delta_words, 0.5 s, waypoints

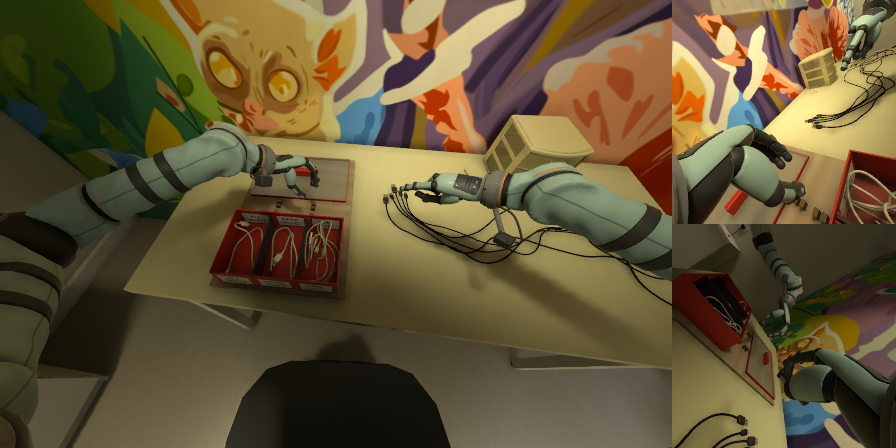R 190 382 318, -24 88 40, -84 -39 37, 0, tips 27 65 79, 24 92 102, 5 34 54. L -68 410 370, 34 93 -14, -61 11 -78, 28, tips 12 -19 105, 18 -59 105, 3 -59 105. Base. Head 2 44. Camera 533, -1 84 55, 100 1 0

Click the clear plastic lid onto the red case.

Rt500501499i500500499m500500500 L left 24 down 13 away 89 tipnear 10 ccw 33 tipright 9 close 1t500500500i500500500m500500500 B500500500 E499499
